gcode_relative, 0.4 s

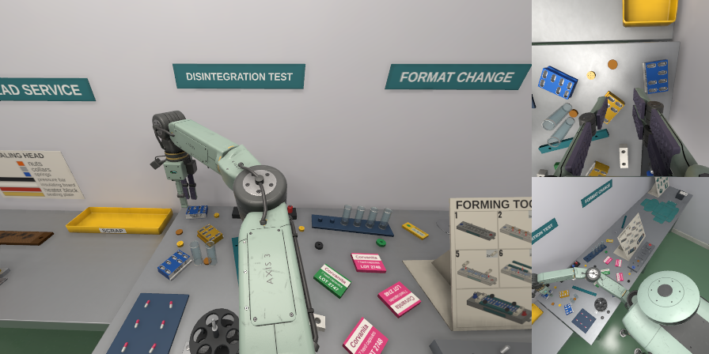R 765 366 139, 0 0 -100, 99 11 0, 36. Base. Camera 245 15 540, 86 14 -49, 16 -99 0

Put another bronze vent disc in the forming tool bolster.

M100 (base) -9.0 19.4 1.5
